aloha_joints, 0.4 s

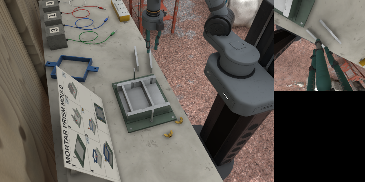R joints 84 -41 24 126 -8 35 -127, 293 -357 111, 0 1 -100, 96 -27 0, 40. Torso joints 816. Base. Camera 669 530 894, -21 -61 -77, -95 31 1
[1.466, -0.713, 0.422, 2.195, -0.142, 0.614, -2.217, 0.31, 0.816, 0.000, 0.000, 0.000]

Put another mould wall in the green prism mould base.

[1.474, -0.712, 0.519, 2.213, -0.115, 0.471, -2.175, 0.31, 0.816, 0.000, 0.000, 0.000]
